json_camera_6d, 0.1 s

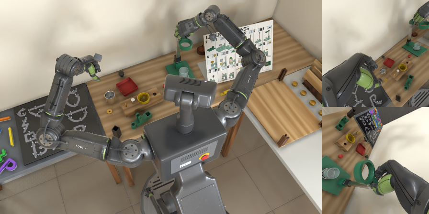R 114 -365 1453, -13 12 98, -95 27 -16, 12, tips 16 32 124, 21 59 126, 4 59 126, -12 54 122, -28 55 109. L -270 -139 1183, 28 50 82, 15 82 -55, 35, tips 16 -21 125, 21 -72 125, 5 -72 125, -13 -72 122, -27 -75 109. Base. Camera 1309, -3 -56 -83
{"right": {"position": [0.114, -0.365, 1.453], "rotation": [0.287, 0.955, -0.075, -0.949, 0.273, -0.159], "gripper": 0.012, "thumb": [0.016, 0.032, 0.124], "index": [0.021, 0.059, 0.126], "middle": [0.004, 0.059, 0.126], "ring": [-0.012, 0.054, 0.122], "little": [-0.028, 0.055, 0.109]}, "left": {"position": [-0.270, -0.139, 1.183], "rotation": [0.949, -0.278, -0.152, 0.153, 0.822, -0.548], "gripper": 0.035, "thumb": [0.016, -0.021, 0.125], "index": [0.021, -0.072, 0.125], "middle": [0.005, -0.072, 0.125], "ring": [-0.013, -0.072, 0.122], "little": [-0.027, -0.075, 0.109]}, "base": [0.000, 0.000, 0.000]}

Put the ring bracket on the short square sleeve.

{"right": {"position": [0.115, -0.359, 1.461], "rotation": [0.300, 0.951, -0.080, -0.945, 0.284, -0.164], "gripper": 0.000, "thumb": [0.016, 0.058, 0.114], "index": [0.020, 0.043, 0.120], "middle": [0.005, 0.050, 0.121], "ring": [-0.012, 0.051, 0.120], "little": [-0.028, 0.055, 0.109]}, "left": {"position": [-0.270, -0.139, 1.183], "rotation": [0.948, -0.279, -0.153, 0.153, 0.823, -0.548], "gripper": 0.036, "thumb": [0.016, -0.021, 0.125], "index": [0.021, -0.073, 0.125], "middle": [0.004, -0.072, 0.125], "ring": [-0.013, -0.072, 0.122], "little": [-0.027, -0.075, 0.109]}, "base": [0.000, 0.000, 0.000]}
